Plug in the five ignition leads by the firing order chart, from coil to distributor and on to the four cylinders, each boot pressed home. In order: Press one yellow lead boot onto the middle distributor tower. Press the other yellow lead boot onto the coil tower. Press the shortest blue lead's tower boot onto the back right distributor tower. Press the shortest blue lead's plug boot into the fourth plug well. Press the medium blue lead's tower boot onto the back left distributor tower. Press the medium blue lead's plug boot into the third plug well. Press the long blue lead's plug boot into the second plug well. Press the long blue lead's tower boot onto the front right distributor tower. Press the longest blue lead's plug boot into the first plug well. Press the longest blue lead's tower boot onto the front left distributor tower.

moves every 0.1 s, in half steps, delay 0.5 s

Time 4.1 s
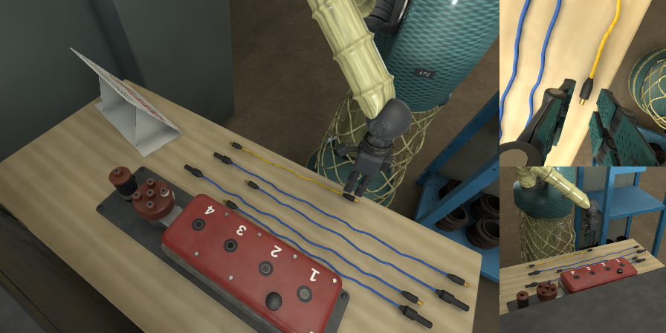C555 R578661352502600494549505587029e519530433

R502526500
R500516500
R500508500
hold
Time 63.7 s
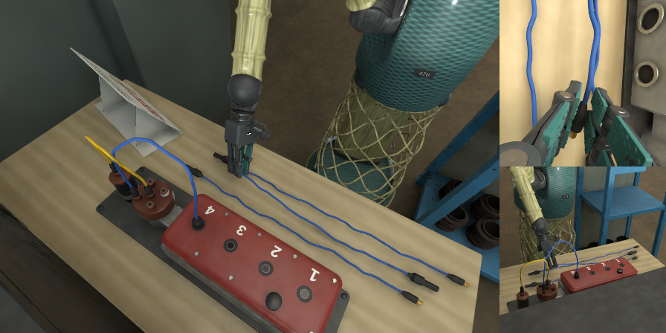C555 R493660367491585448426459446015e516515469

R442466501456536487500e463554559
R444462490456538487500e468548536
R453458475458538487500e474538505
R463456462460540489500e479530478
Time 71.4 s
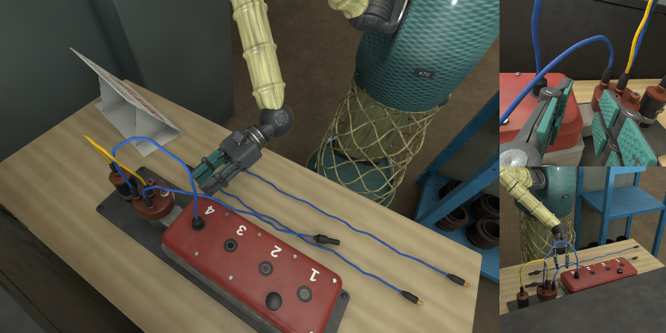C555 R482637338430539440441515579035e497542465

R586518478521508455500
R588516476521512455500
R588518476521516455500
R588520474519520457500
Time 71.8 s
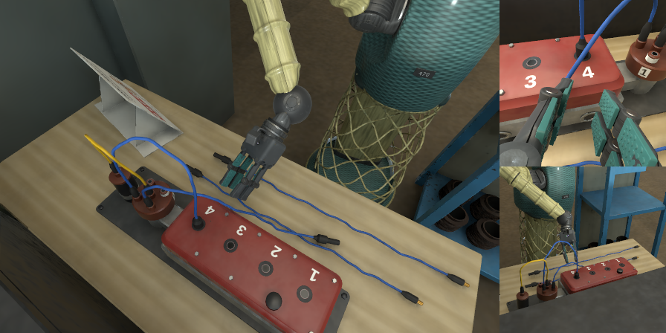C555 R500640335450568446447525581035e502535463

R589522471519526457500
R587524472517530458500
R584524474513534460500
R580526477512536462500
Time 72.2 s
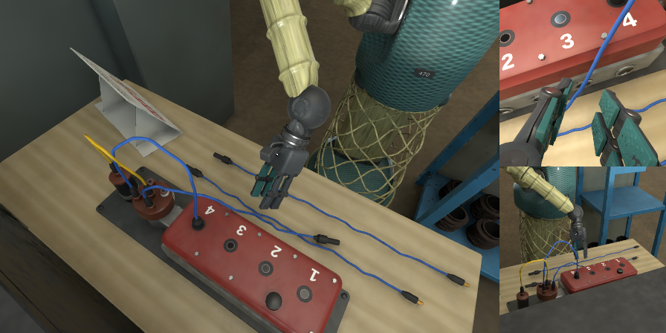C555 R519644330472588462463527589035e507532452

R570530478509530471500
R558532481504524479500
R539526485501514488500
R521520491499506494500
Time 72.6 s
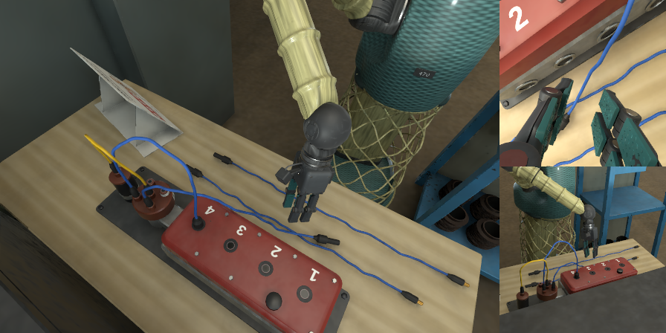C555 R540650324495598479496521598035e509537440

R508512497500502496500
R502506500
hold
hold
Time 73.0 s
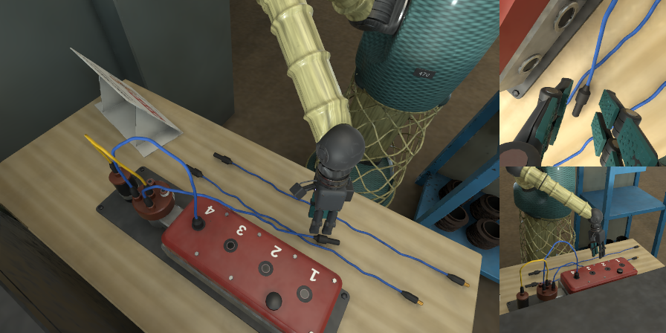C555 R550656321505598482513518598035e511542432

R494516503
R489534505498502500500
R488552503
R492558497
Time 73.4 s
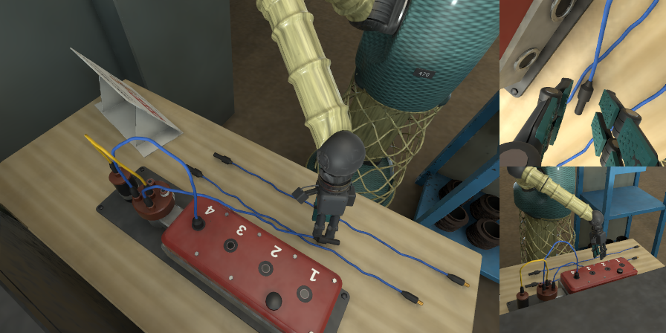C555 R550657320506598482514517598035e511543431

R499552494498500500500
R501540494
R502528496
R502518496
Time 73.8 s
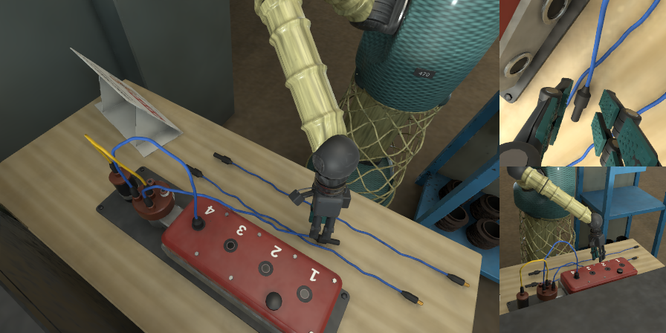C555 R548665321506598481515518597035e510546430

R502508498
hold
hold
R500502500500500500475
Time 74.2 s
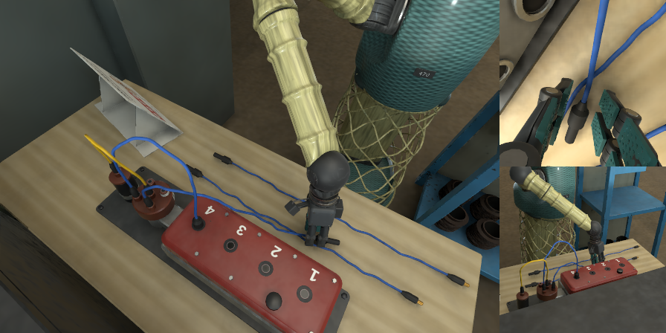C555 R548674320506598480514519597035e510550426

hold
hold
hold
hold
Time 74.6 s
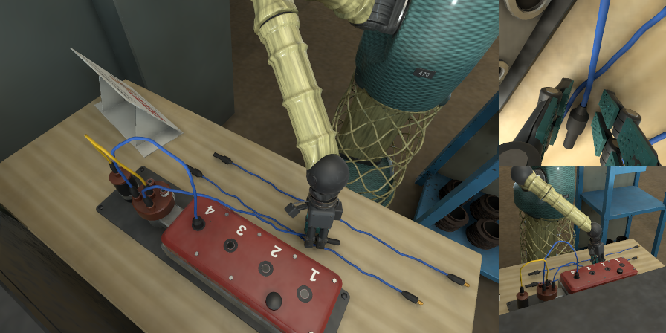C555 R548674320506598480514519597035e511550425

hold
hold
R502500500500500500493
hold
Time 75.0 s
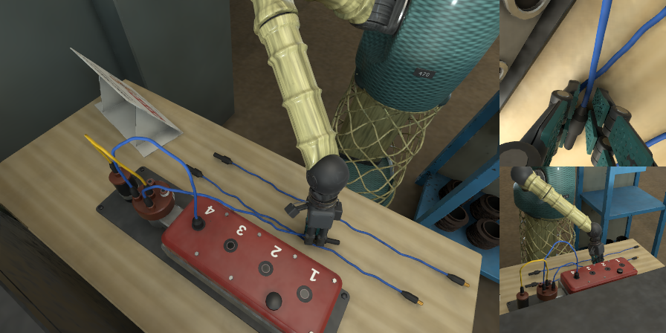C555 R548674320506598480514519597017e511550425

hold
hold
R500500500
hold
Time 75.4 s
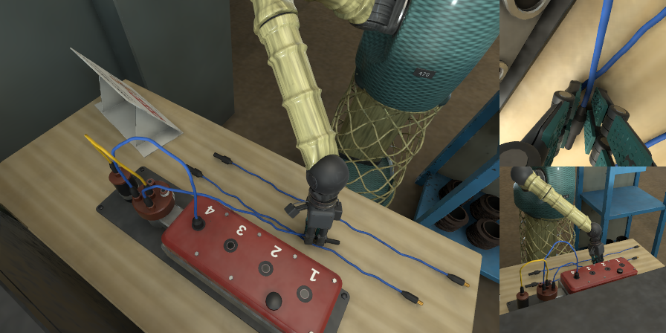C555 R548674320506598480514519597016e511551425

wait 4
R500502500
hold
hold
R498484500
R496466500500498504500
R492444501497490512500
R486432504495480523500
R478430505492472531500
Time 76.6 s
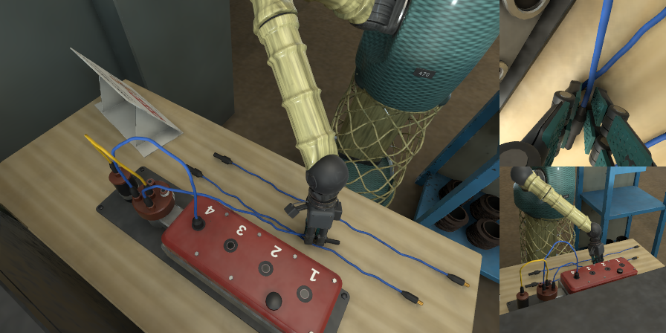C555 R548674320506598480514519597015e510551425

R470434505490468537500
R464436506489466540500
R461436507487468540500
R457438507485468540500
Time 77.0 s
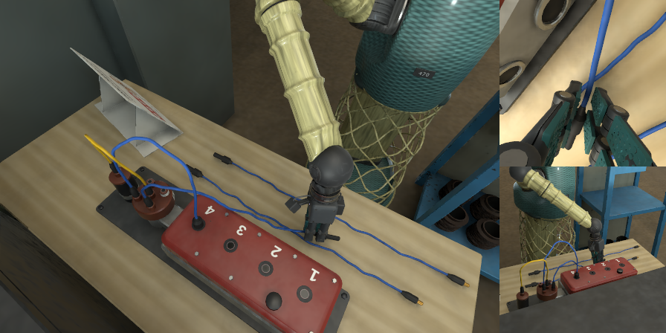C555 R545662320497597477502523597015e512543429

R455442507483470540500
R452446506481472543500e513460539
R450448504481472541500e502472538
R448452500481474541500e490486537
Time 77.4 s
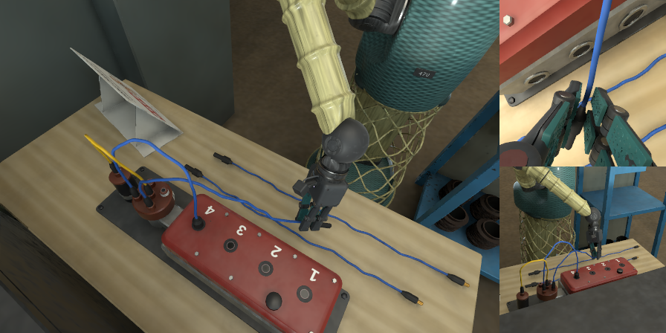C555 R537648321476590464470528591015e518530435

R447454496479476541500e478502539
R447460492477478541500e466518536
R444462486477480541500
R443468480477480541500
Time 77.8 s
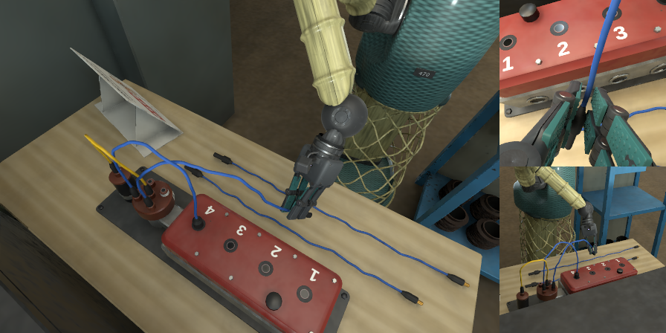C555 R528638322462577448446527580015e521521444

R442472473475482543500
R441480461475484543500
R442490448477486541500
R449500446485492528500e482548466
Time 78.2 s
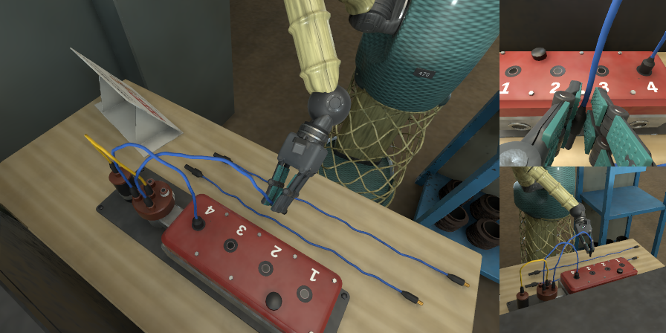C555 R516628321453554430426519565015e515523452

R460506448493496513500e496530464
R473506461e501518472
R485504476498500500500
R493504489
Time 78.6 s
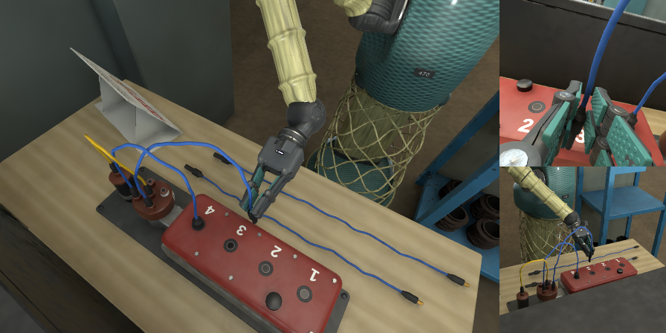C555 R502624311450524417414502552015e506535451

hold
R500500500
hold
hold
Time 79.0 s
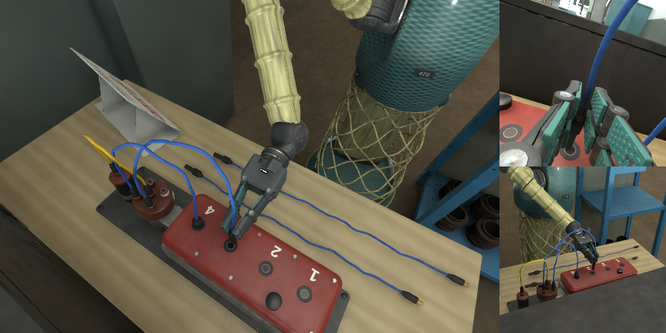C555 R496625304450520416414500551015e505539445

hold
R500500500
R498504504
R497506506498500502500
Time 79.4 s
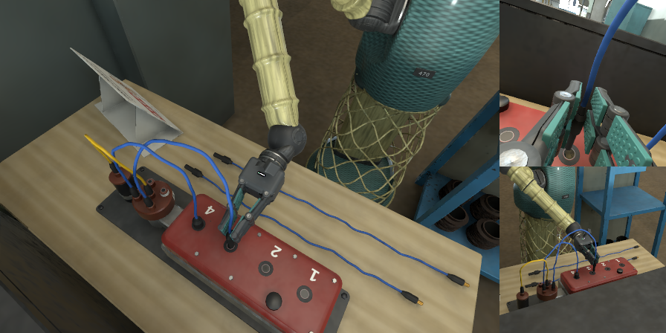C555 R496625303450520416414500551015e505540445

R497508506
R498508504
R502508500
R502508500
R502508500
R500508500
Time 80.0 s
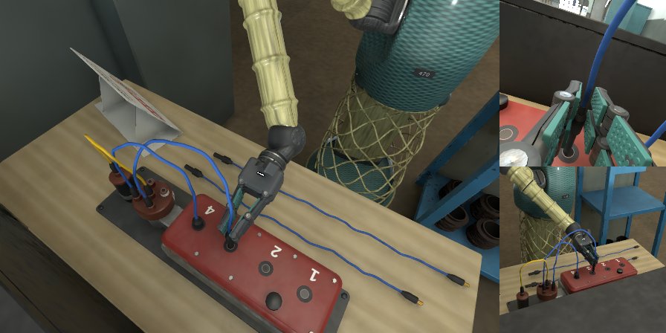C555 R495627304450519415414500551016e504541446

R502508500
R502510500
R502510500
R500510500
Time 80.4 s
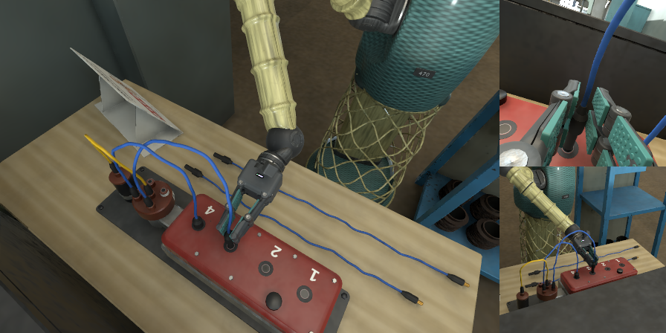C555 R495629304450519415414500551020e504542445

R500510500
R502510500
R502512500
R500514500
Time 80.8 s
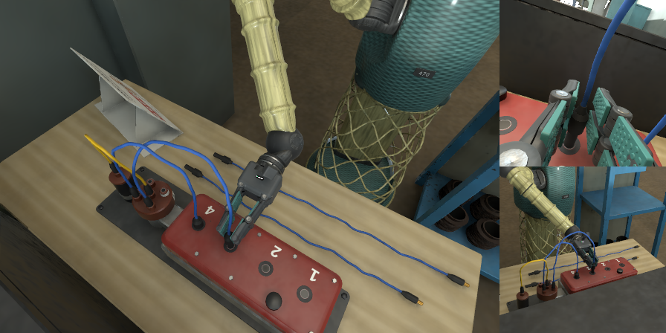C555 R495631304450519415414500551021e503544444

R500514500
R500512500e503502492
R500516500
R500518500
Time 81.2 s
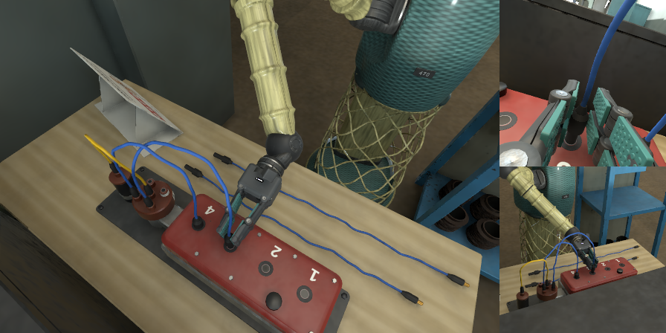C555 R495633305450518415414500551021e503545443

R500522500
R500524500
R500524498
R500520500
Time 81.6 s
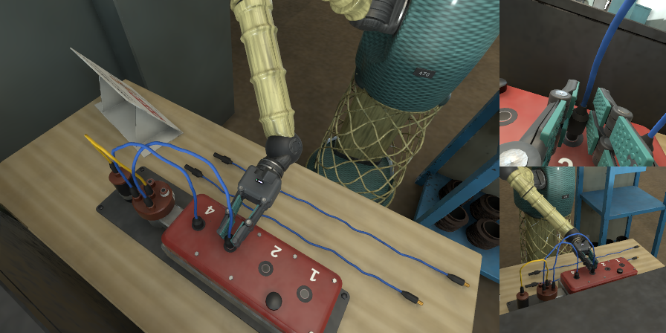C555 R495634305450518415414500551021e503546442

R500520500
R500520500
R500520500
hold
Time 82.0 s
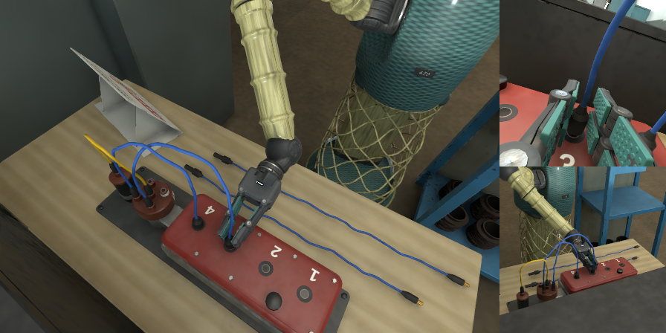C555 R495636305450518415414500551021e502547442

hold
R500510500
R500502500
R500498500
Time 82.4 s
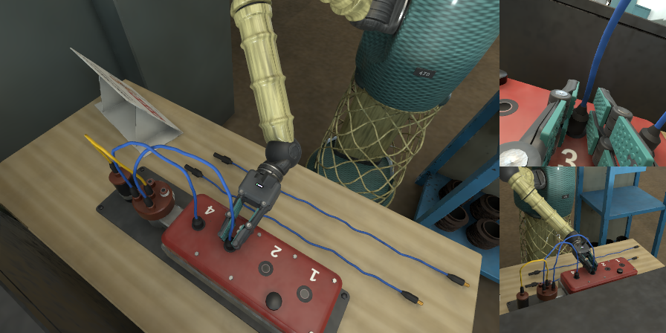C555 R495638305450517415414500551021e502549441

R500496500
hold
hold
R500498500500500500510
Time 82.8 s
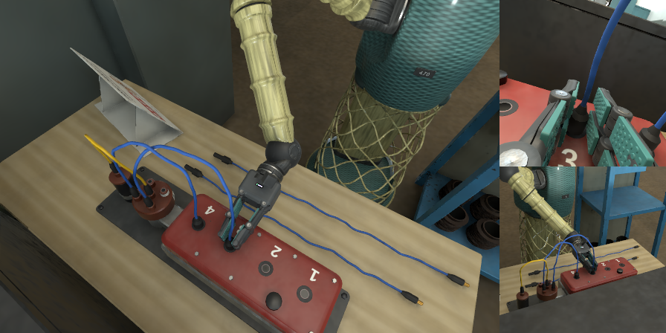C555 R495638305450518415414500551021e502548441

hold
R502500500
hold
hold
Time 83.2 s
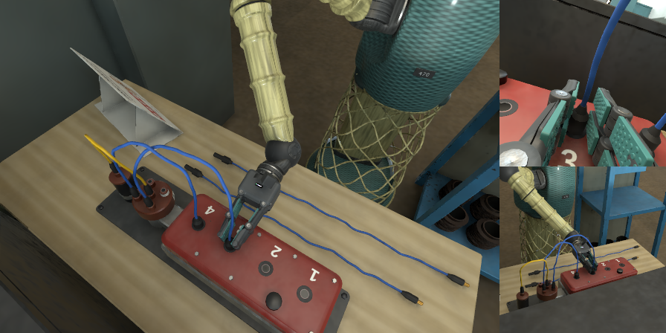C555 R495638304450519415414500551021e502548442

hold
hold
hold
R508496515
R516494532502498500500
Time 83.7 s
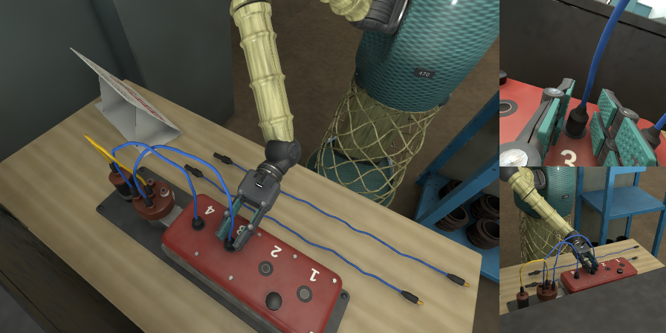C555 R495638304450519415414500551032e502548442

R518492552506490499500e488480552
R516496567512478501503e479478581
R506504568518466502500
R495512563525458505500
R485518560529456507500
R481520559529456509500
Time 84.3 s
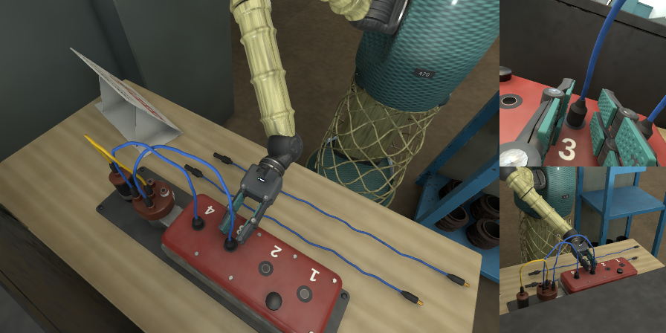C555 R498637313455522414411498546032e500545448

R477520557532458512500
R471524558534460514500
R468526554534460516500
R466524552534462518500
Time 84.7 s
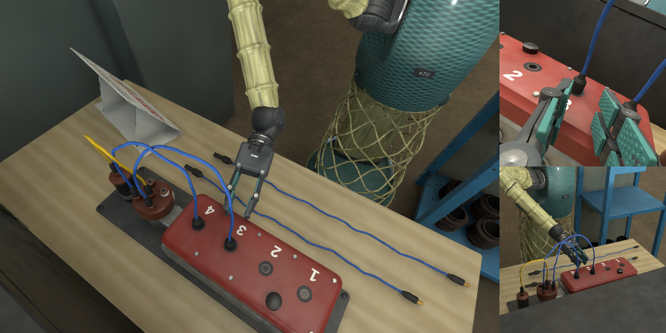C555 R497639325477534409403490521035e494544470

R464522551537464520500
R465522548539466522500
R465522546539468524500e520466482
R463520547539470524500e525462469
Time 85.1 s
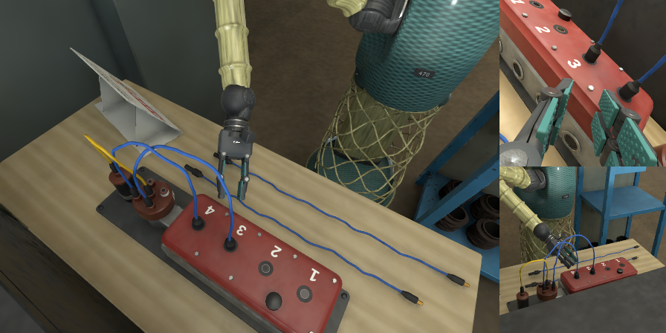C555 R491644337499554416403478487035e492544485

R461520549541472525500e535452452
R465520546543474525500e541450439
R469518544545476525500e546450426
R467518544547478525500e551452418
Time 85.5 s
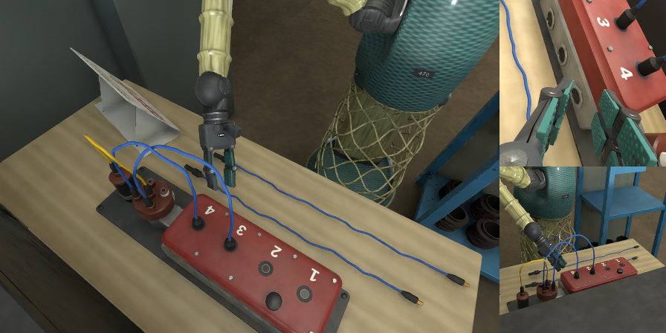C555 R483649349509577437417471453035e494539485

R467520544547480527500e555458407
R471522542547482525500
R474522537541488519500
R479522531532492514500
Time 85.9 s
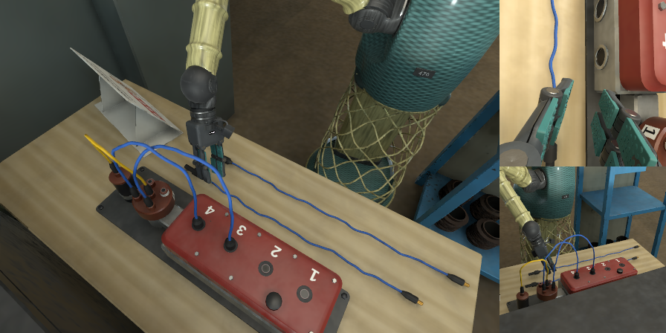C555 R475654360503594465433476430035e502530475

R484522522521494510500
R491520511511498507500
R496514504504500504500
hold
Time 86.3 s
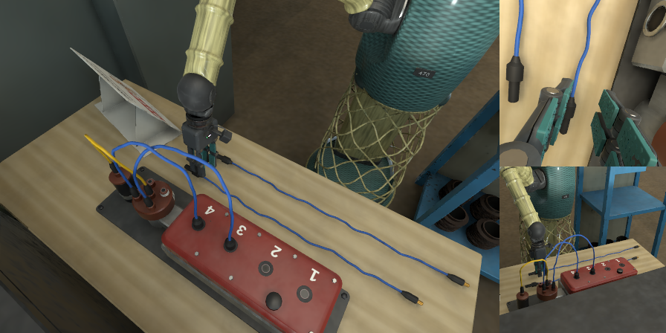C555 R469658368492599492444489418035e512523457

hold
hold
hold
R505520493502502500500
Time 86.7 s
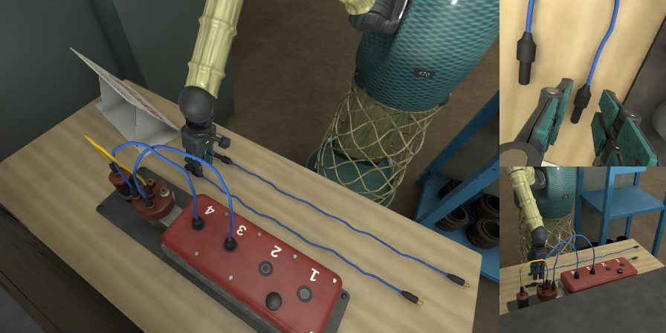C555 R467662371487599502446495416035e515524449

R507538487e496522470
R505546487e493526473
R500542496500502500500e491524479
R498530500e494518487
R500520500e495512493
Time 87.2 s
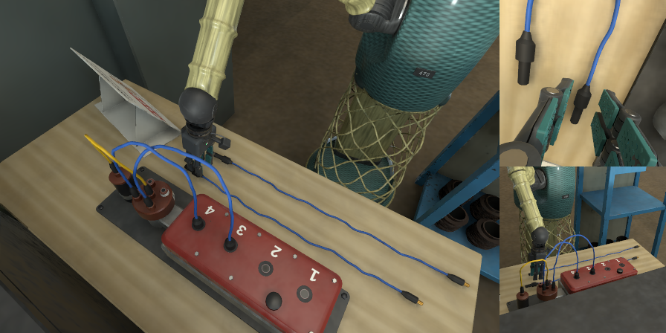C555 R468665370487599503445495416035e516525447

R500508500e498504496
R500502500e500500498
hold
hold
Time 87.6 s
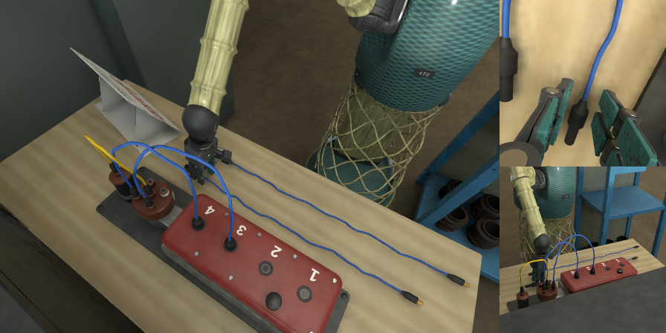C555 R467673369488599503445496417035e514530442

hold
hold
hold
R502498502
hold
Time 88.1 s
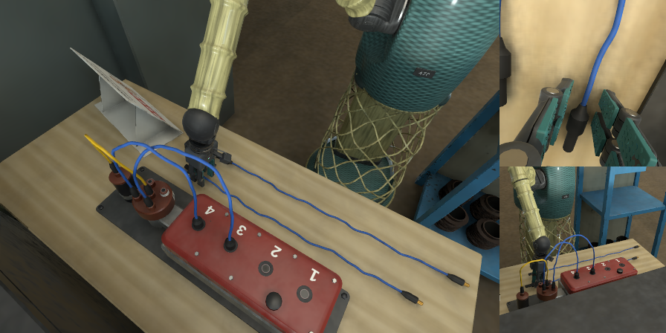C555 R467674369487599503445496417035e514531441

hold
hold
R502500500500500502475
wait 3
R500498500
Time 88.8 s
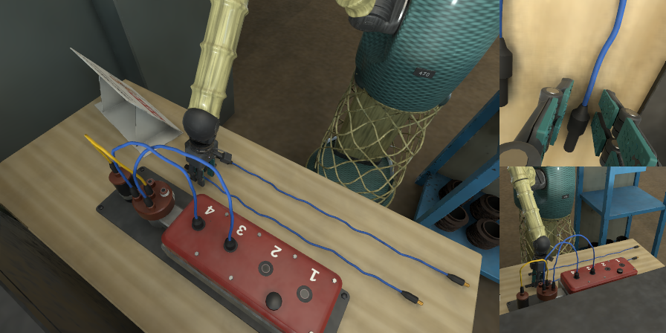C555 R467674369487599503445496417035e514530441

hold
hold
R500482502500500500493
R496462504
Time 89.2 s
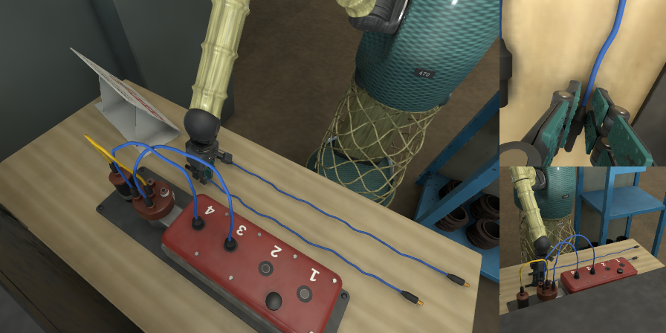C555 R467674369487599503445495417016e514530441

R491438511498500498500e493476547
R482424520497502494500e486474570
R470412534495502491504e480476591
R461408541492504487500e474482606
R455408546488506485500e469494614
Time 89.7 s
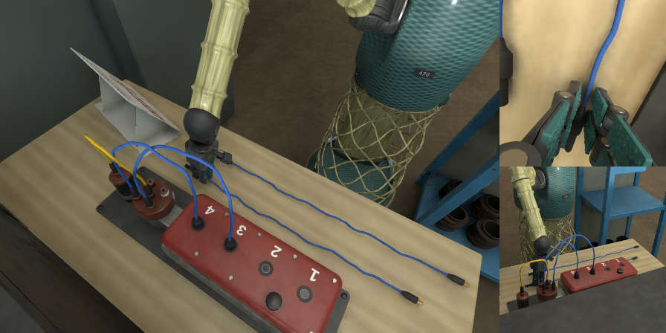C555 R467672369487599503445495417015e515528443

R452410550488508483500e469502614
R450414554488508481500e471510610
R448416554488510483500e474514602
R444416555486512484500
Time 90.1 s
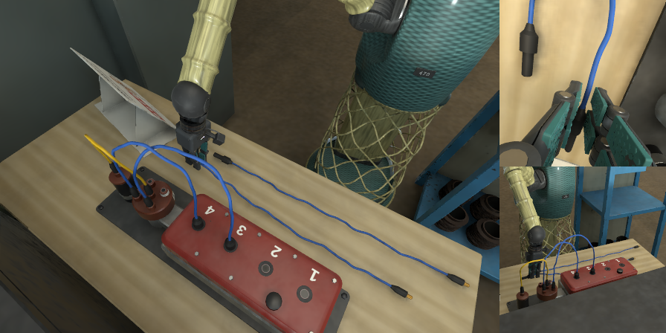C555 R462655375492600500444495418015e511523462

R444416555486512484500
R442416555486512484500
R442414551486514484500e487524564
R455416525486516486500e489522542
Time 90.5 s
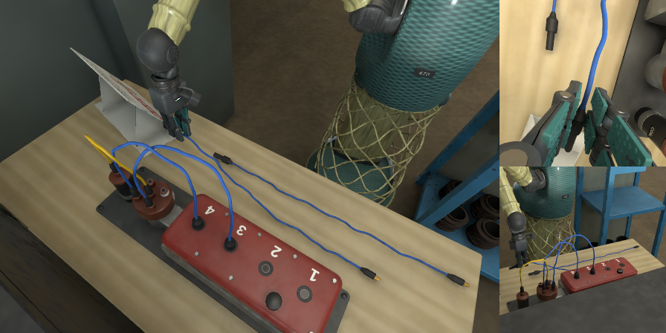C555 R451636386504599490438494422015e504524486

R477424489484518486500e494512517
R515450442484520486500e497502494
R554478407482522486500e498500482
R575502399482522488500e498500484
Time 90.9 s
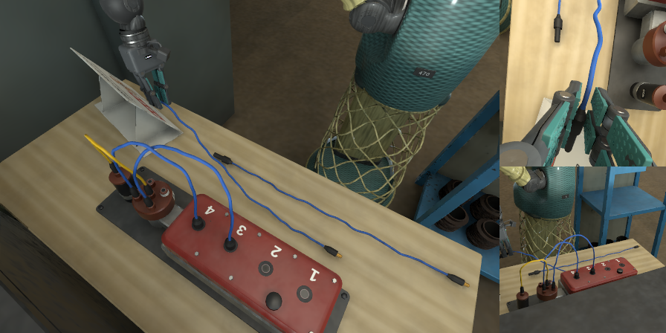C555 R438617398515596478430494429015e501529503

R581510404481522490500e495506493
R586516409479522490500e494510497
R588518411479524490500e492512497
R586520413477526493500e492512497
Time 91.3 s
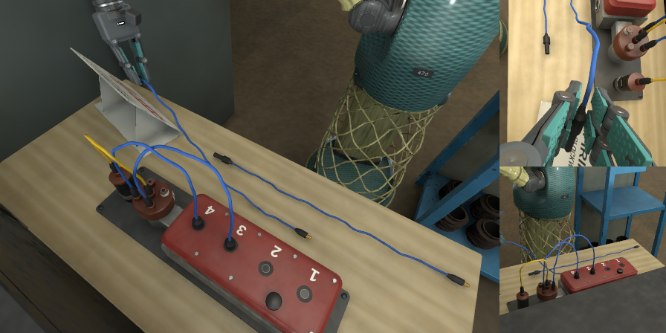C555 R436605392521591464420495440015e501529503

R585522416477526493500e492510497
R583524422475526493500e491510493
R582522426475528493500e493508491
R579522432475528495500
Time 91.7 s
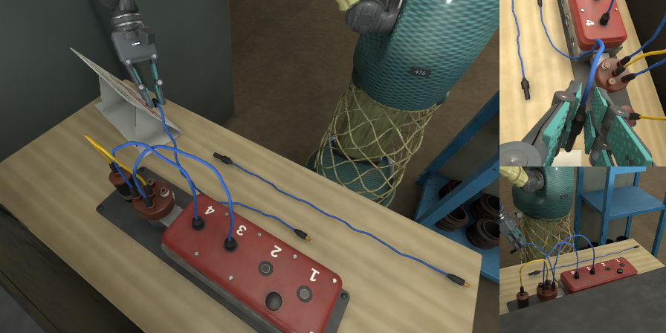C555 R451608372521583449411495455015e502527500

R577522437473528495500
R577520439471530495500
R585516438471530497500
R591510437470530500500
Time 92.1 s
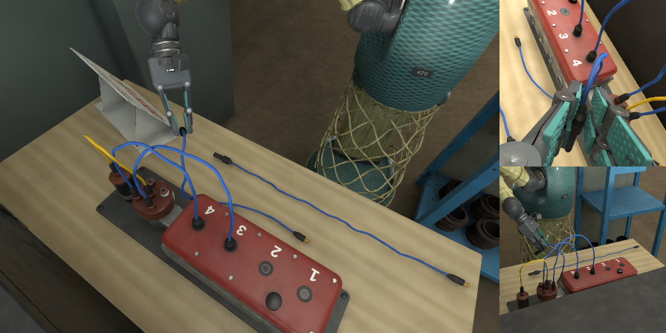C555 R473612352512571431403493477015e503526497

R589512437470530500500e502506431
R581512438468530500500e502512417
R575514435468530502500
R570514425468528504500
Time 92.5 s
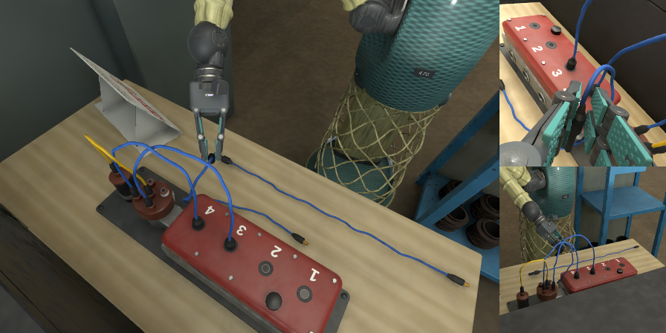C555 R489616338497556417400494500015e505523488

R565514418468526504500
R549518406472522503500e524540360
R530520400478516505500e533540367
R511520408488510503500e527538400
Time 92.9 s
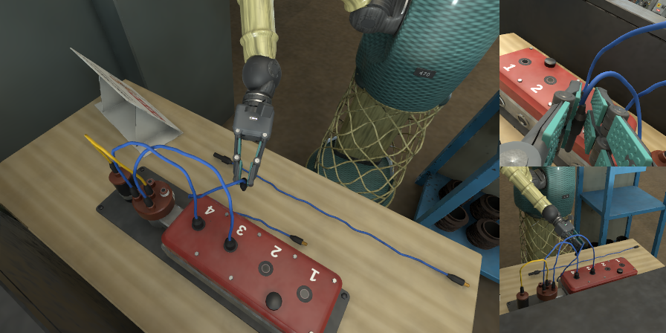C555 R507619324477536410403496523015e508524470

R496516430494504501500e516530434
R491508455
R493506473
R496504486
